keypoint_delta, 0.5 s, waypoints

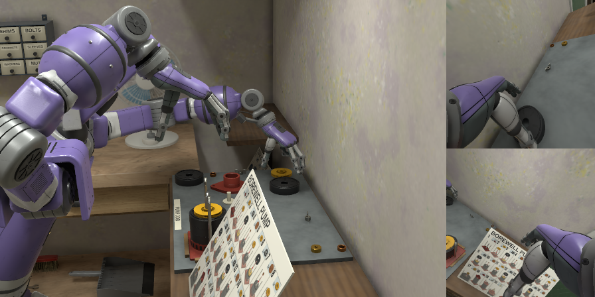R -67 313 988, 0 100 0, 99 0 10, 96, tips 15 -12 123, 21 106 124, 4 106 125, -13 107 122. L 161 614 1575, -1 100 -1, -87 0 50, 96, tips 15 12 123, 24 -106 124, 7 -107 125, -10 -40 66. Base. Camera 707, -1 33 94, 100 3 0

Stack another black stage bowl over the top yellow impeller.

R500500500501500500501500500 L511528516502500503501499502t500500500i500500501m500500500r500500500 B500500500
